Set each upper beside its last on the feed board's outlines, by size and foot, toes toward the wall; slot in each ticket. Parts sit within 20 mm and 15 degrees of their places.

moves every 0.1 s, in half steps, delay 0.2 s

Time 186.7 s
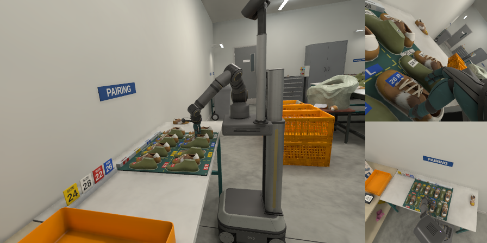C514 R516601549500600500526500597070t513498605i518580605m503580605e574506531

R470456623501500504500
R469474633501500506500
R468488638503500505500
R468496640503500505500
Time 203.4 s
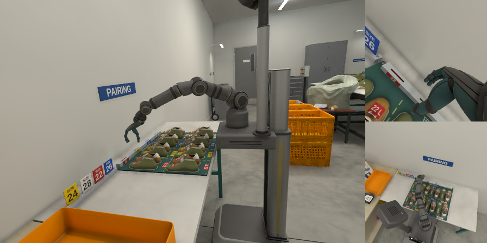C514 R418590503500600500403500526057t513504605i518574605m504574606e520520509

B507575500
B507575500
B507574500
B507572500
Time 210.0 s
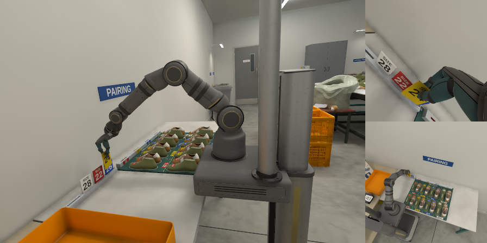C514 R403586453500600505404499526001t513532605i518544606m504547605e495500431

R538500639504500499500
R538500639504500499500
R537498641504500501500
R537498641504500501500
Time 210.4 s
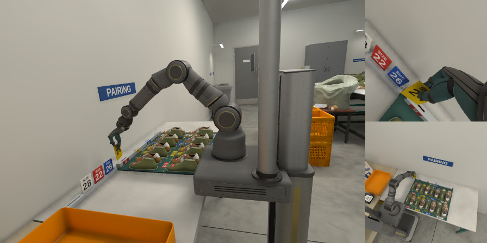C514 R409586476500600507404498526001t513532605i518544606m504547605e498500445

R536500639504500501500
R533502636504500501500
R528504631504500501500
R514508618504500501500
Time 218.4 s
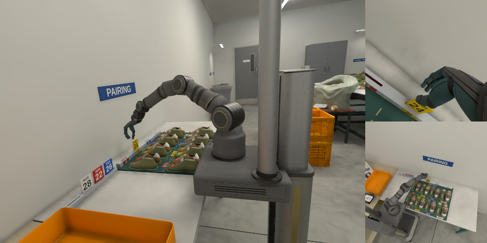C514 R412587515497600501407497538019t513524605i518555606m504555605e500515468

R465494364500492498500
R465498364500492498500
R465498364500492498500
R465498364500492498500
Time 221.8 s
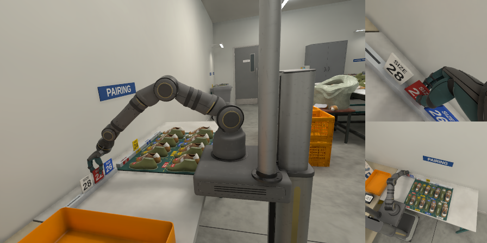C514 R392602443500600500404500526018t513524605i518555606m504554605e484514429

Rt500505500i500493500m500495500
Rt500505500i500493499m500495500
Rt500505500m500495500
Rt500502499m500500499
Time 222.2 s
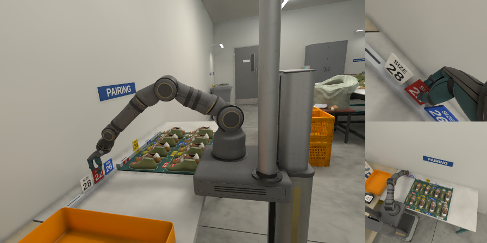C514 R392602443500600500404500526004t513530605i518547606m504548605e484514429

Rt500505498i499496499m500500499
R500496502
R500488502t501506498i499495498m500498499
R500474502
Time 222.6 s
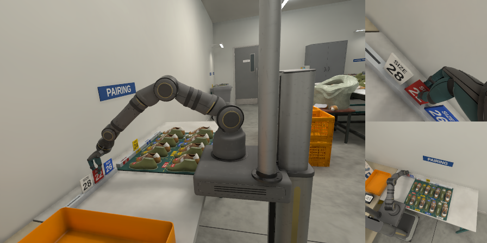C514 R392602443500600500404500526001t513531605i518545606m504546605e484514429

R502462500
R502448501
R508440500
R519438502
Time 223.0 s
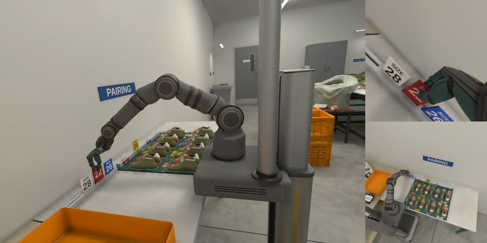C514 R393599443500600500404500526001t513532605i517544606m504545605e485512429

R533444502
R541456508
R544466520502498500500
R539478542504500499500
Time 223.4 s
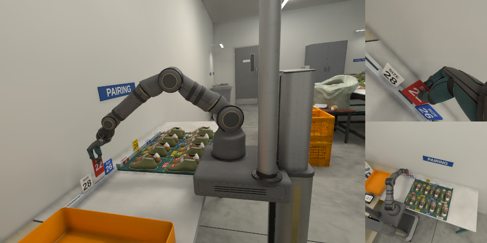C514 R396589443499600500404500526001t513532605i517544606m504545605e490506429

R534488562506500499500
R531494583508500498500
R530498598508500500500m500499500
R532498614510500500500
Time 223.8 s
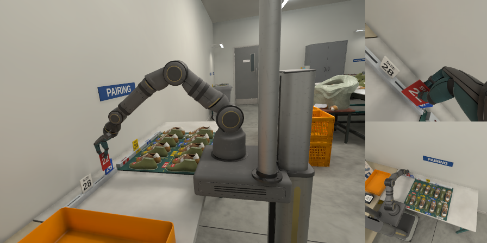C514 R402586449500600502403499526001t513532605i517544606m504545605e495501431

R533500626510500500500
R529502629512500499500
R525504626510500500500
R512508610508500500500
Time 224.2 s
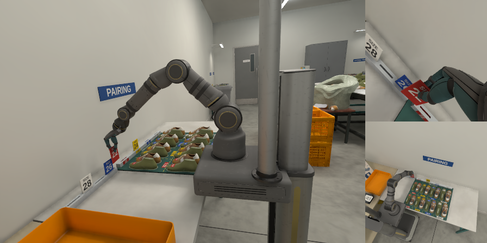C514 R407586467500600507403498526001t513532605i517544606m503546605e497499439

R498512593506500501500
R486518576
R477526559
R481528540
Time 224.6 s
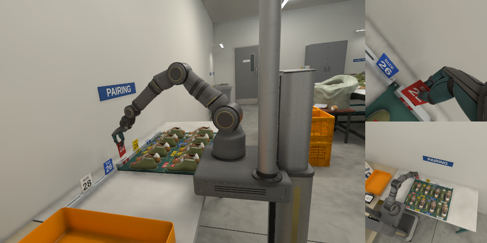C514 R409587485500599512403497526001t513532605i517544606m503546605e498502448

R488526519
R496518507
hold
hold
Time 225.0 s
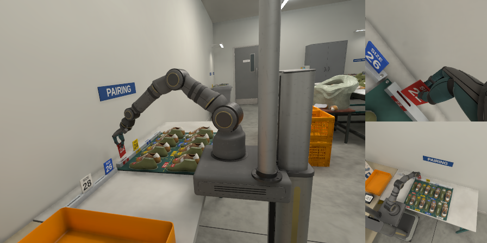C514 R406591491500599512403497526001t513532605i517544606m503546605e495507453

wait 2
R498502500
R498504500
R498510500
R498514500502500500500
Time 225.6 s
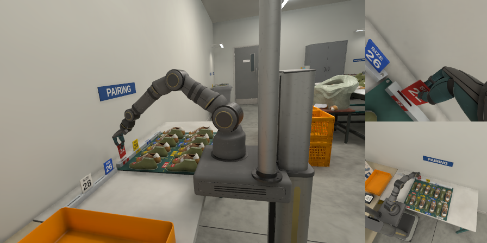C514 R406592491500599513403497526001t513532605i517544606m503546605e494508454

R498514500
R498510500
R500506500
R500504500
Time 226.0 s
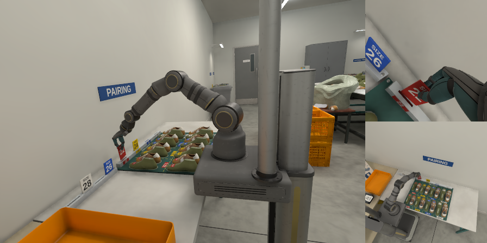C514 R405594491500599513403497526001t513532605i517544606m503546605e493509453

R500504500
R500506500
R500508502
R500510502
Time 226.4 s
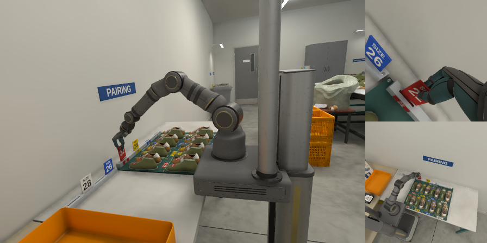C514 R405595491500599513403497526001t513532605i517544606m503546605e493510453

hold
Rt500506498i500496499
hold
hold
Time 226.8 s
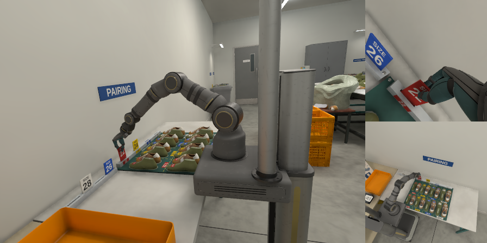C514 R405597491500599513403497526001t513532605i517544606m503546605e493511454

R501500498500502502500
R501500496500504502500
R502498493503506503500
R502498493503508505500
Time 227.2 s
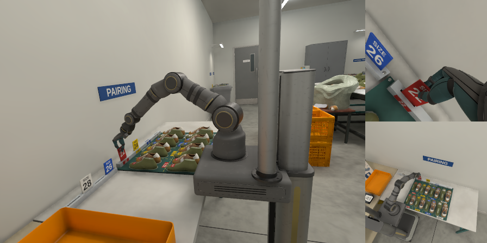C514 R405597491500599513403497526001t512532604i518544606m503546605e493511454

R503502495501508506500
R502506500497506505500
R503512503493504504500
R504516507488502503500
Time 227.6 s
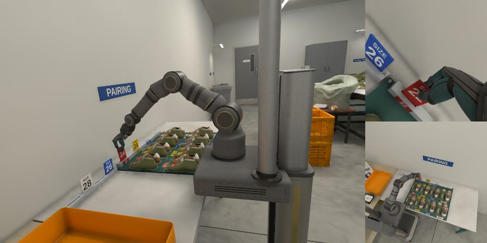C514 R405597490498599515405494529001t512532604i518544606m503546605e492509450

R504518509486500503500
R503516512486500503500
R502512510489500505500
R502508508493500504500
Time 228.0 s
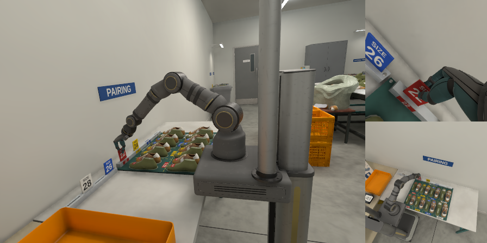C514 R406599491496599510405493531001t512532604i518544606m503546605e493511454

hold
hold
hold
hold
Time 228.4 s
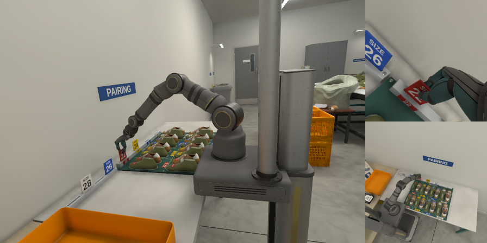C514 R406601492494600505405493532001t512532604i518544606m503546605e494512458

Rt500503499i500498499
Rt500499500i500499500m500499500
Ri500501500m500501500
Rt500499500i500502500m500502500
Rt500498500i500505501m500503500
Rt500497500i500505500m500504500
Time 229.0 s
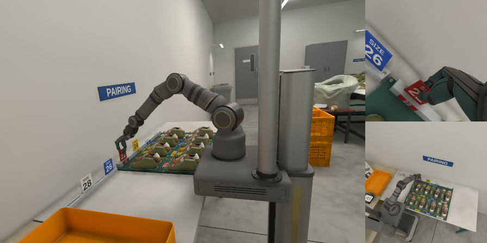C514 R406601492494600505405493532003t512530605i518545606m503546605e494512459

Rt501492500i500514500m500508500
Rt501494500i500509499
Rt501497500i500507498m500504500
hold
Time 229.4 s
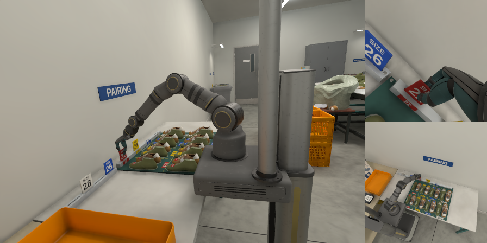C514 R406601492494600505405493532011t512527605i518549607m503551605e494512459

Ri500501500
hold
R500494500
R500482500
R498462492
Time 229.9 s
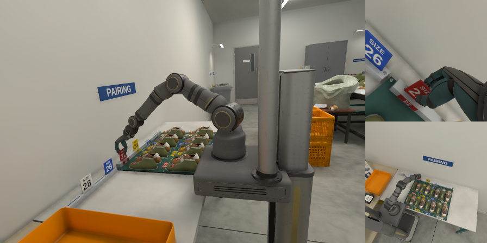C514 R406601492494600505405493532019t513524605i518555606m503555605e494512459

R493438481
R487424456500498498500
R480424425
R472438396497498497500
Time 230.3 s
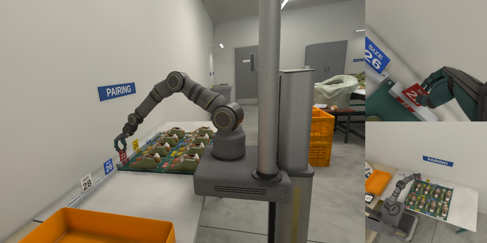C514 R406597491494600505405493532019t513524605i518555606m503555605e495510457

R468456376497498497500
R463474365497496497500
R462488361497496497500
R461494359497496497500
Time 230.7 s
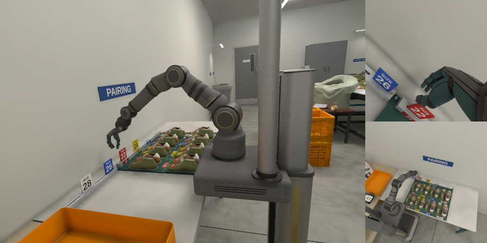C514 R402586477496600504405495530019t513524605i518555606m503555605e495504447

R461498359497496495500
R461500359497496495500
R464504361497496497500
R466510368497496497500
